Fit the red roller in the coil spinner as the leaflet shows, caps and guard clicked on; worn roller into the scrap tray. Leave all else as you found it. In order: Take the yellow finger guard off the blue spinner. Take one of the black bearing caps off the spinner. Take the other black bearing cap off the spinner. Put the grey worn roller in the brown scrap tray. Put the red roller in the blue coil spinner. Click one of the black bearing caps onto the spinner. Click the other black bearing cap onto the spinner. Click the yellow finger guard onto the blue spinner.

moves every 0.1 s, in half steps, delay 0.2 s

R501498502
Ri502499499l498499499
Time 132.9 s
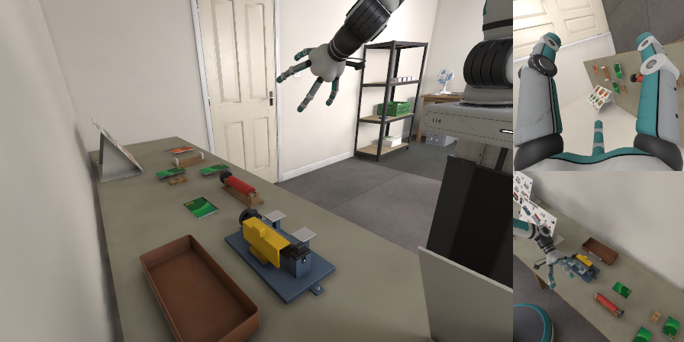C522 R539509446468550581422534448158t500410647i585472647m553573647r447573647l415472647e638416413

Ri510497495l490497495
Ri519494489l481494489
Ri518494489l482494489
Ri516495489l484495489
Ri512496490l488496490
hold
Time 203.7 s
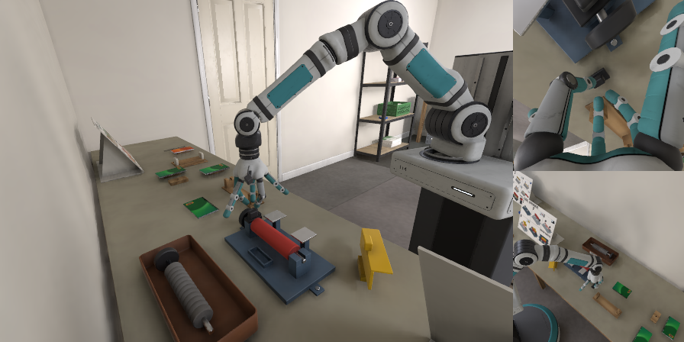C522 R492594418500600500443500582025t500480646i613463629m512516646r488517647l391465633e579478421

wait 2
R502510499
R502524499t500501500m499499500r501498500l495499496
R502528499498502500500t500504500m498497500r503496500
R504524501r503495500
R501512502500500502500t500504500m497497500r503495499
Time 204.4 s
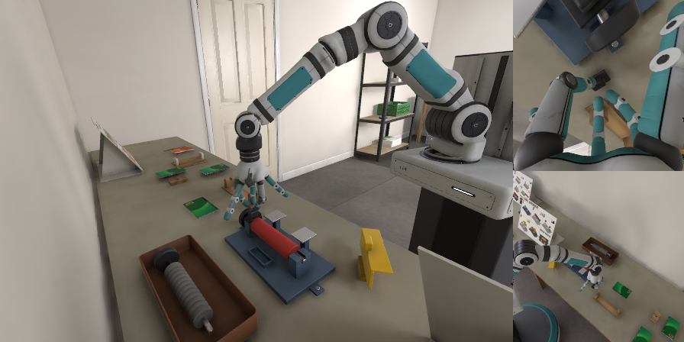C522 R492597418500600500443500582024t500480646i613463629m512516646r488516647l392465633e578479421

Rt500504500m497496500r503495499
R502498500t500504500r503495499
Rt500499500m497496500r501500500
Rt500507496m496495497r504494496
Rt500521486i497501503m490485488r511484487l501500501
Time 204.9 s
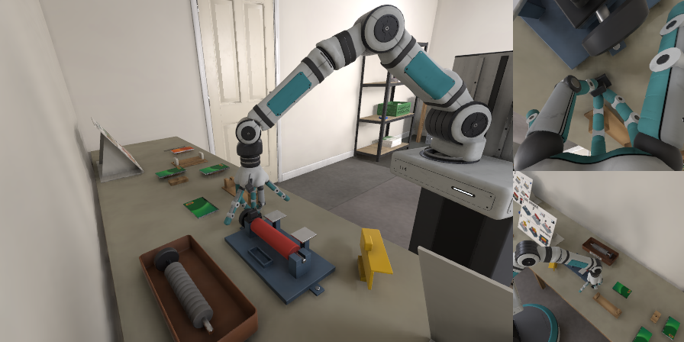C522 R492600418499600499443500582014t500485647i613463629m509513647r492511647l389464631e577480421

R502496500t500532475i494502505m484478479r517476478l504501504
R502480500t500534472i493502506m484476477r517475476l507502506
R504462499i493502505m485477479l507502506
R510442484t500532474i494502505r516475478l506502505
R517428467i494502505l505502504
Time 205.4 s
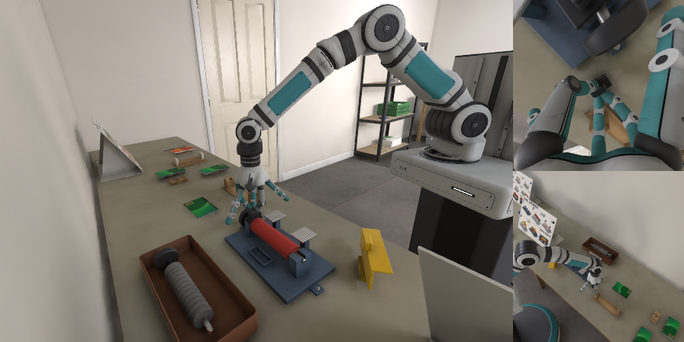C522 R492599417500600499443500582009t500487645i608465634m506510645r494510645l392465634e578479421

R524426444i494502504r515475478l504501503
R531434425
R536446414
R539454411i496501502m486476479
R542464407i494502503r515474478
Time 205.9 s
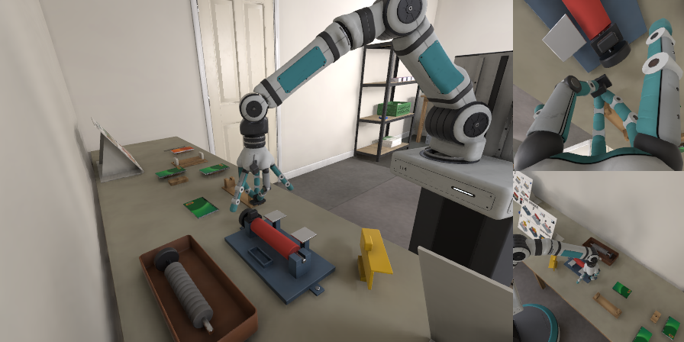C522 R497582406499600500443500582009t500487645i598468641m506510645r494510645l399467639e587471416

R542472406
R541478403i495502503
R541486403i496501502r514474478
R543498404
R542508406498498500500
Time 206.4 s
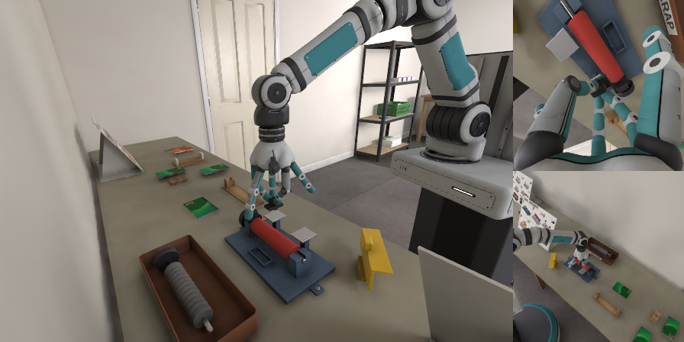C522 R509572377499600500443500582009t500487645i592470644m506510645r494510645l400467640e597465406

R537526419
R529540435
R518542463
R508532485
R502516499
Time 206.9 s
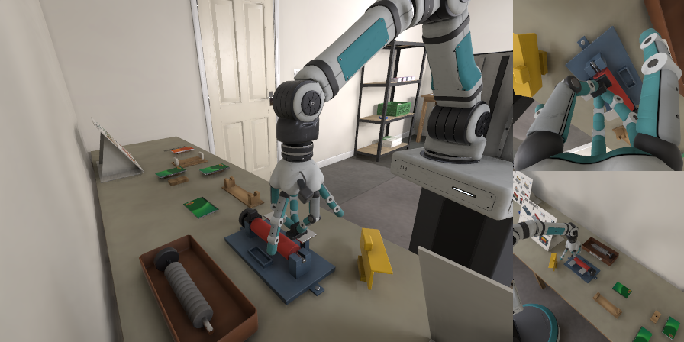C522 R518578356499600500443500582009t500487645i590471645m506510645r494510645l400467640e598467399

R502504500
R501498502500500500500
Rm487476480r513473478
hold
hold
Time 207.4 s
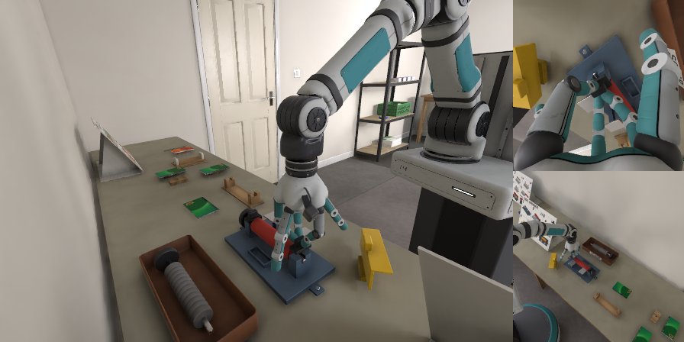C522 R519582354500600500443500582009t500487645i590471645m506510645r494510645l400467640e596468397

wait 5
R499506504500498498500
R499516504501496496500t500532473m488475479r512473477
R500520502
R501518502
R501516502
R501516502
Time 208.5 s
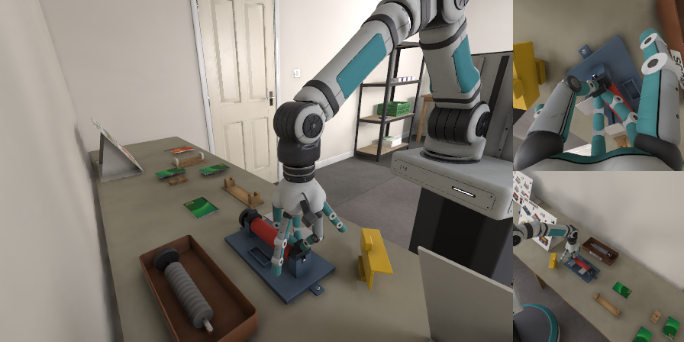C522 R518585354502600500441501581009t500487645i590471645m506510645r494509645l400467640e594470396

hold
Rm489476481r512473479
R501506502
R501498502
R501494502
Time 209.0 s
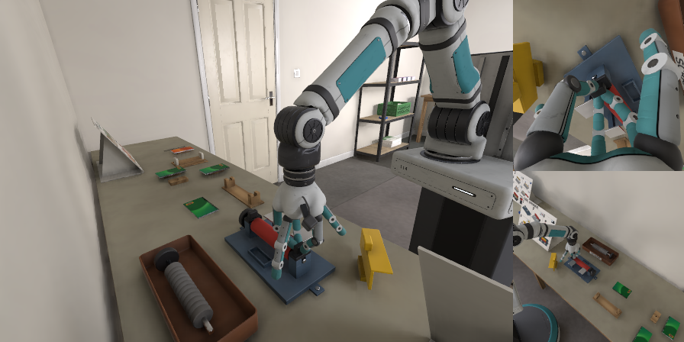C522 R518587354501600500441501581008t500487645i590471645m506510645r494509645l400467640e594471396

R501490502
R501488502r511472478
hold
hold
R501492502t500518488m494487491r507485490
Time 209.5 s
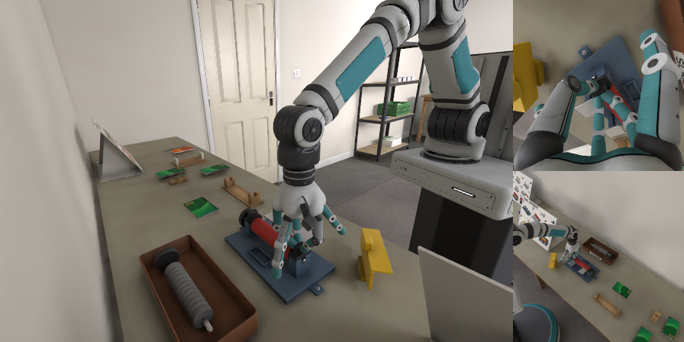C522 R519586354502600500441501581009t500487645i590471645m506510645r493510645l400467640e594470396

R501494502t500501500m500499500r501500500
Rt500499500m500501500r500501500
Rr499500500
Rt500500499m500500499r499500499
Rt500500499m501500499
Rt500498499m502502499r498502499
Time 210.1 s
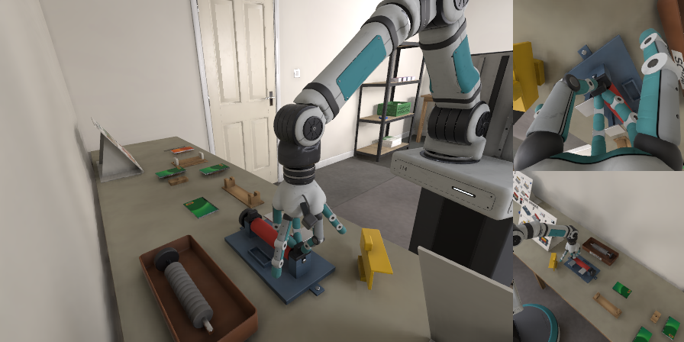C522 R518586354501600500441501581015t500483646i590471645m508513645r492512646l400467640e594470396

R501498502t500497499m502502499
R501496502
R501482502t500499501i508498496m502502501r498503501l496499497
R503468503500498500500t500497501i513496492m503503501r497504501l494498496
R522466503500488500500t500497501i513496492m504504502r496504501
R543472503500476500500t500497501i513496491r497503501l491497493
R557478502500468502500i510497492
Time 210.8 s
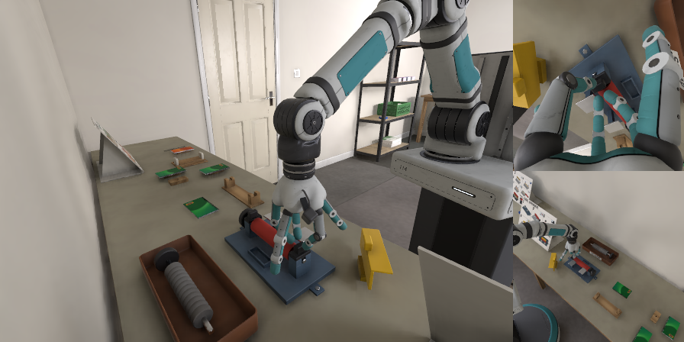C522 R519582354501600500440501580023t500480646i598468641m510516645r489516646l397466638e597468397

R565486502500466502500i509497493r499501500l493498494
R569492503498464500500t500499500i506498495
R570496501498464500500
R570498501500464500500
R569500503500464500500
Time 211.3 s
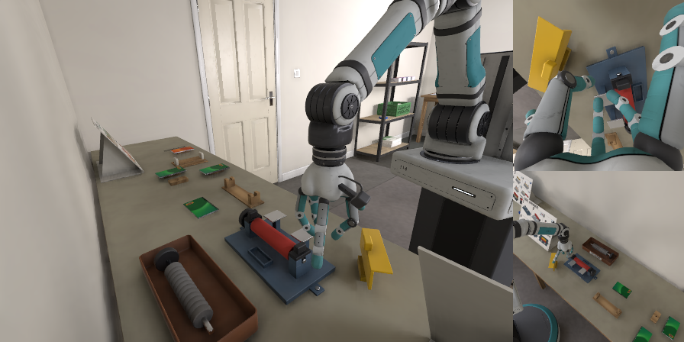C522 R534578354500600500420500561029t500477647i611464631m513518647r487518646l388463630e607462401

R563502504500468500500i501500499
R555504504500472500500
R541506502500478500500
R529506501500486498500
R514502501500494498500
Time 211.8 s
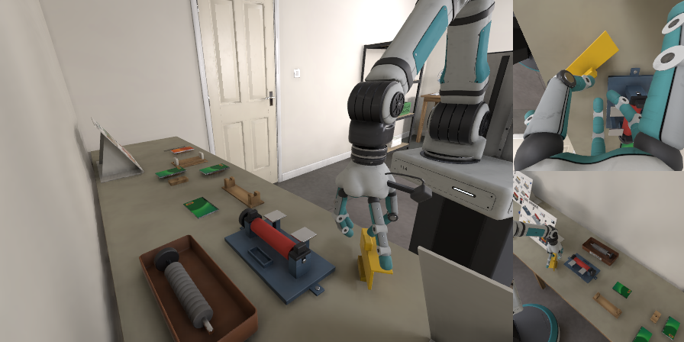C522 R552579354499600500405499531030t500477646i613464629m513518647r486518646l387463629e619456404

hold
hold
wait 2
R501512504
R503524505t500501500m499499500r501499500
R501528504t500505500m497496500r503496500
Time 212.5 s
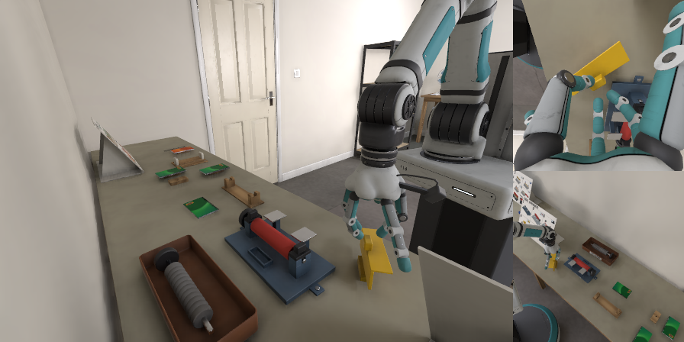C522 R554580354500600500404500527030t500477646i613464629m513518647r486518646l387463629e619456404

R501524504
R501514502t500505500m497496500r503496500
Rt500505500m497495500r503496500
Rt500505500r503496500
Rt500503500m497495500r503496500
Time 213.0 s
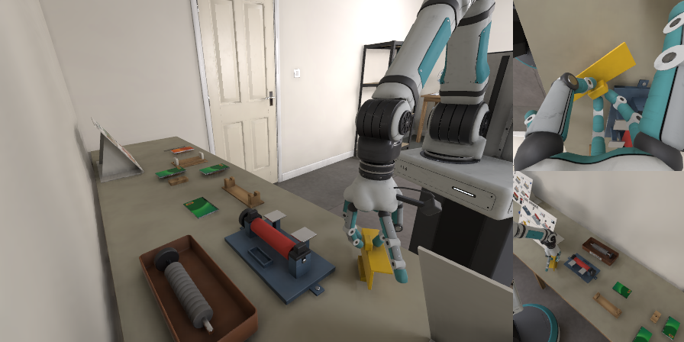C522 R554586354500600500404500527021t500482647i613464629m510515647r489515647l387463629e616458402

Rt500507496i499500501m496494496r504495496
Rt500520487i495501504m489484488r511485489l503501502
R501496502t500531475i494502505m483476478r517477479l505502505
R501482502t500534472i494502505m482474476r517475478l506502505
R499464504498498500500i494502505r516475478l506502505
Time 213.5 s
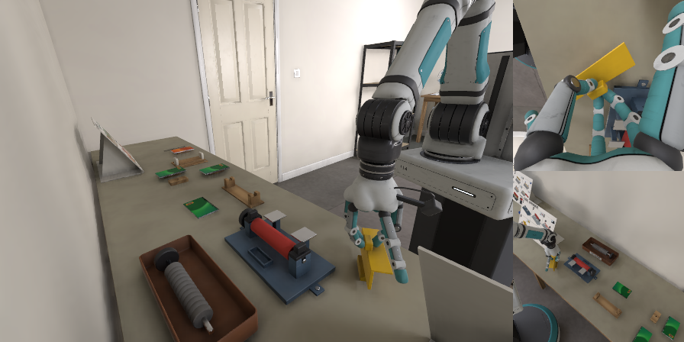C522 R554586354500600500404500527012t500485646i611464631m507511646r492511646l389464631e616457402

R493440504498490500500i494502505m484474477l506502505
R482424506500478500500t500532474i494502504l506502505
R458420510500470500500i494502504m484473477l506502504
R434426514500468500500i494502504l505502504
R417442518500468498500i493502504m485473477r515474478l503501502
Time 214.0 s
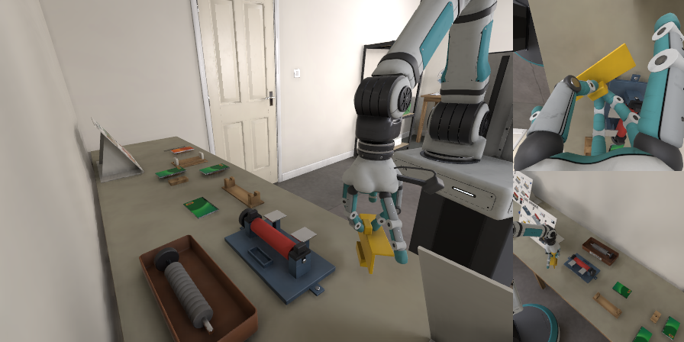C522 R552574355500600499402500519011t500486645i603467637m506512646r493511645l396466637e621455406

R408458520500466498500i493502504l504501502
R402472521500466500500i493502504l501500500
R402484521502466500500i494502503
R402498521502466500500
R400510520500468502500
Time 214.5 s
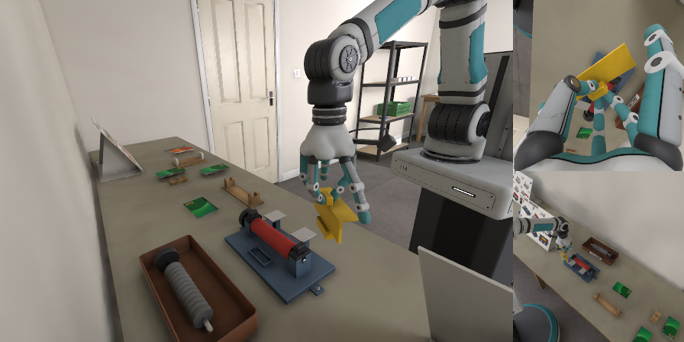C522 R530560359501600499401501487011t500486645i593470643m507511646r493511645l406469643e611458405

R404526521500468502500
R413540519500466500500
R432554516500468500500m486472476r514474478
R454562511500474502500
R478552507500480502500
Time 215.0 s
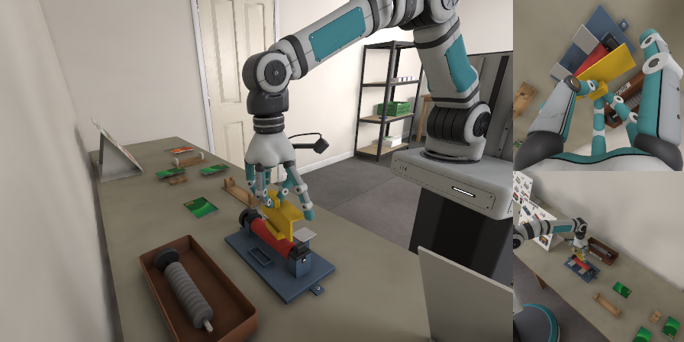C522 R501567365503600501411503454011t500486645i589471645m507511646r493511645l406469644e588473401

R493536504500488502500
R500516502500494502500r513473479
R501504502
hold
hold
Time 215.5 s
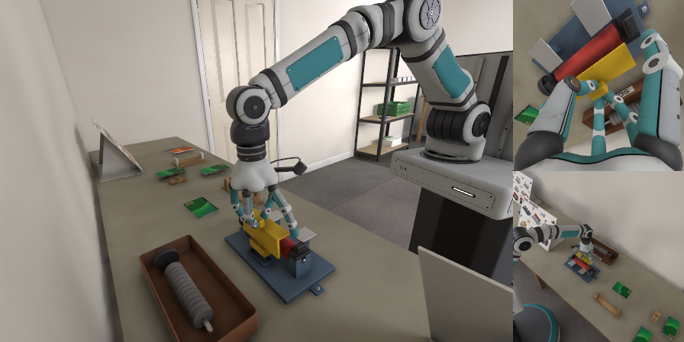C522 R497578366502600501418502443011t500486645i589471645m507511646r493511645l406469644e584477400

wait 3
R502508500500500502500m487472476r512473478
R502520500499500504500
R502524500499500504500
R502520500
R501518502
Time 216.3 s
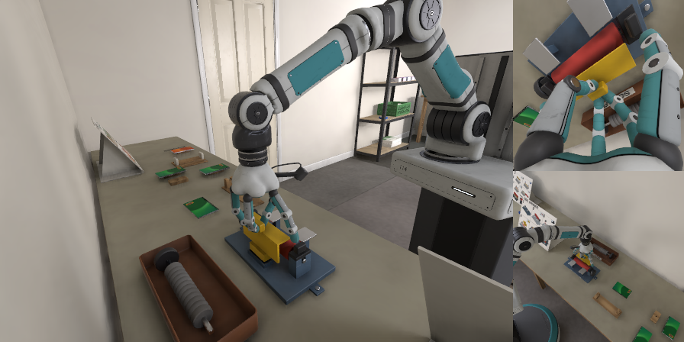C522 R497581365500600501418500443011t500486646i589471645m507511646r493511645l406469644e584477400

R501518502
R501522502m488472478r512473479
R501530502
R501536502m483475477r517476478
R503540503
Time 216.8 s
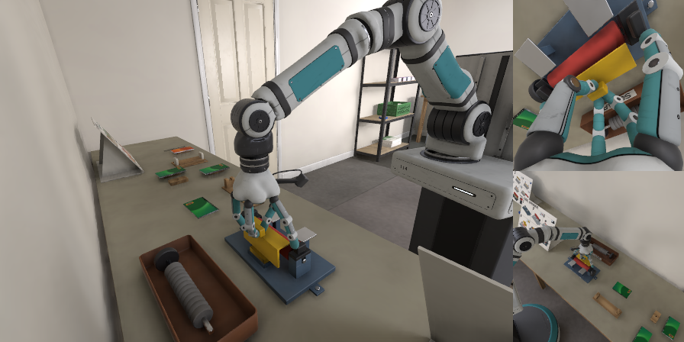C522 R496584365499600500418499443010t500486645i589471645m506511645r493511645l406469644e583478399

R503542503
R501540502
R502530500
R502520500
R501510502
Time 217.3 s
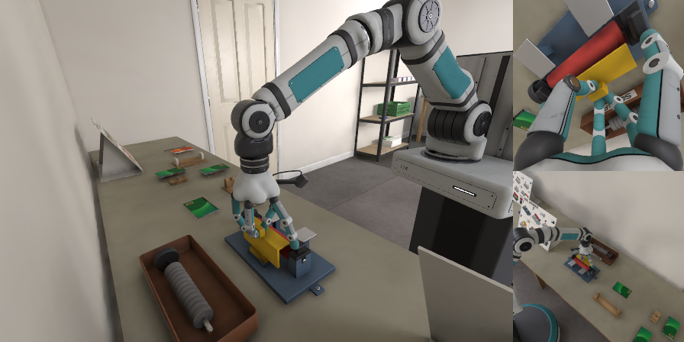C522 R497584365499600500418499443010t500486645i590471645m506511645r494511645l406469644e583479399

R501500502
R502494500
R502490500
hold
R501490502
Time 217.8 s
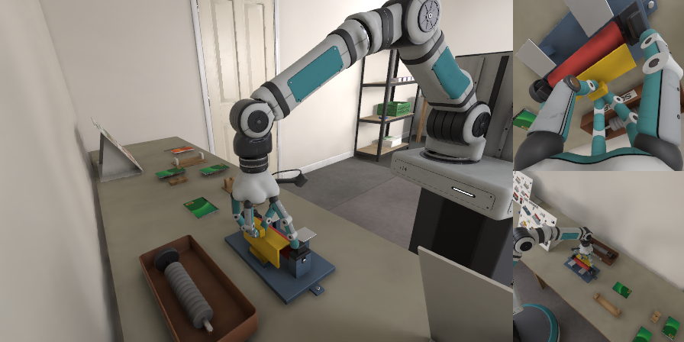C522 R497583365500600501418500443010t500486645i589471645m506511645r494511645l406469644e583478399

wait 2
R502492500t500518489m491486490r509486490l497499498
R502494500t500500499m500499500r500499500l499500500
Rt500499500m500501500r500501500
R501496502m500500499
Rt500501499m500500499r500500499
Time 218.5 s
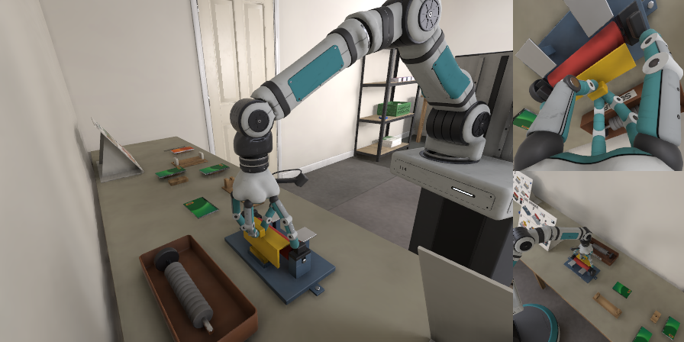C522 R497583365499600501418500443014t500484646i589471645m506512646r493512646l406469644e584478399

Rt500500499i502499499m501501499r499501499
Rt500496499i506498497m504504499r497504499l496498497
Rm504504500r496504500
Ri504499498r497503500
R501496502t500499501i510497494m502502501r498501501l491497494
R501484502i512496492m502501501l489497492
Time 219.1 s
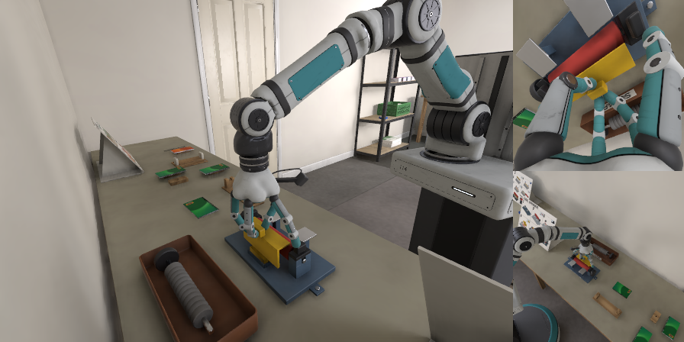C522 R497583365499600501418500443023t500480645i594469642m510516645r490516645l403468641e584478399

R505468503498500501500t500496501i512496491m504503501r497503501l490497492
R517454513494500509500t500493501i510497492m505505501r495506501l493498494
R531446524488500515500t500490500i507498494m506508500r493508500l496499496
R546446536484500523500t500489500m507509500r493509500
R559452544481500526500t500491500i503499498m506508500r494508500
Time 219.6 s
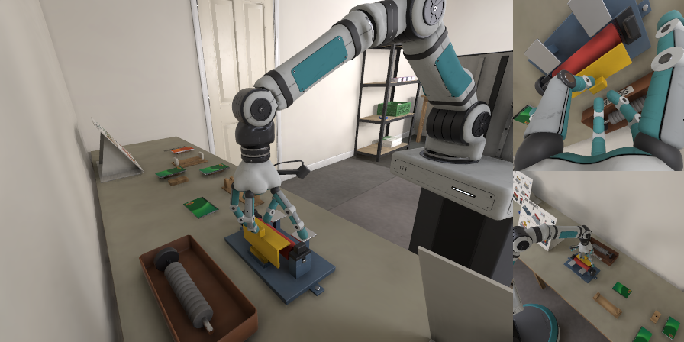C522 R498577366497600499418497443031t500476646i607465634m514519647r487519646l393465634e587474401

R566458548479500526500m504505500
R568460550479500528500i501499499
R568462550481500528500
R566464548481500526500
R561470544482500524500i503499497
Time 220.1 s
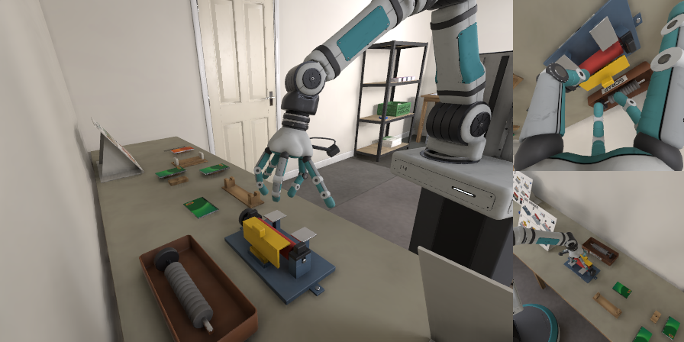C522 R512565377473594481423467446055t500464646i613463629m521529647r479529647l393465634e615456414

R554474540484500521500
R540480531488500515500i504499496
R526488519493500511500
R512496509
hold
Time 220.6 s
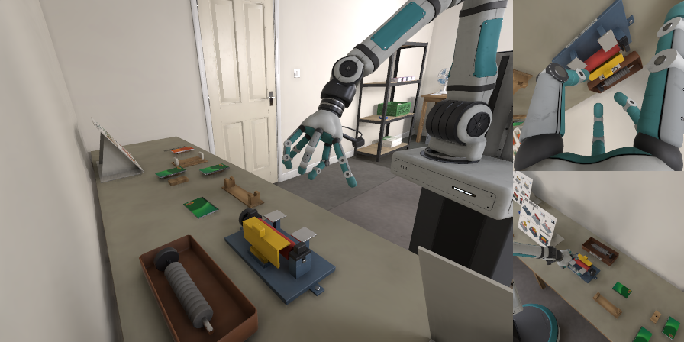C522 R527556387453582467432443453056t500464647i611464630m521529647r479529647l393465634e641451422

R500498502i502499498
R501498502498500500500
Ri503499497
hold
hold
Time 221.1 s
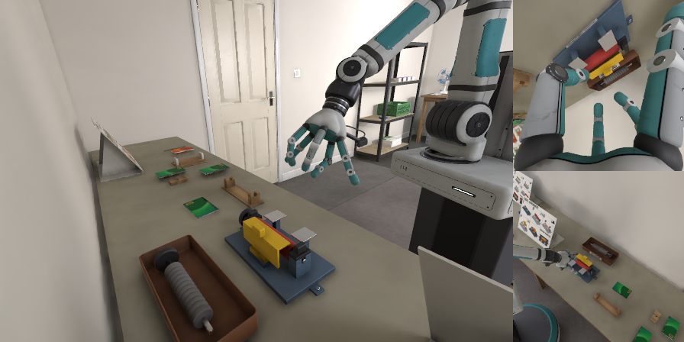C522 R529556388452581466433441454056t500464647i611464631m521529647r479529647l393465634e644451423

hold
hold
hold
hold
hold
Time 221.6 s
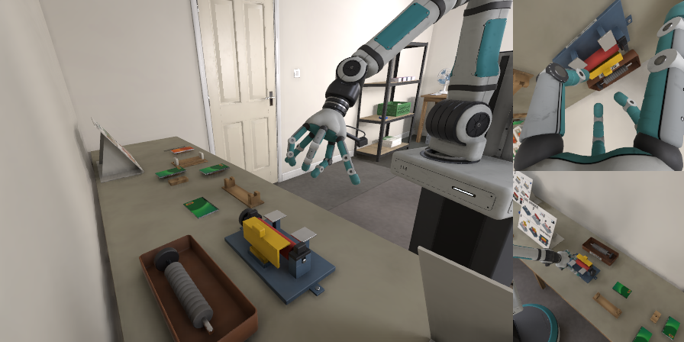C522 R529556388452581466433441454056t500464647i611464631m521529647r479529647l393465634e644451423

hold
hold
hold
hold
hold
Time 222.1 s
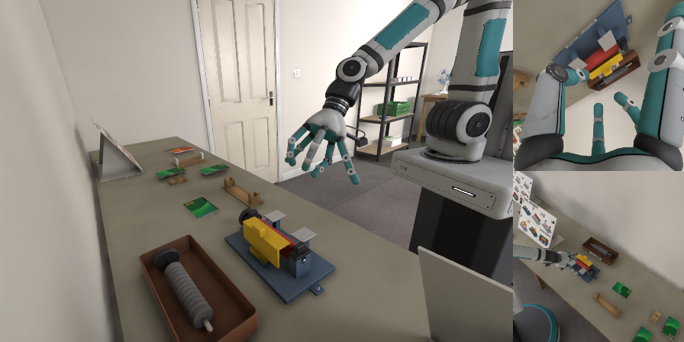C522 R529556388452581466433441454056t500464647i611464631m521529647r479529647l393465634e644451423

done
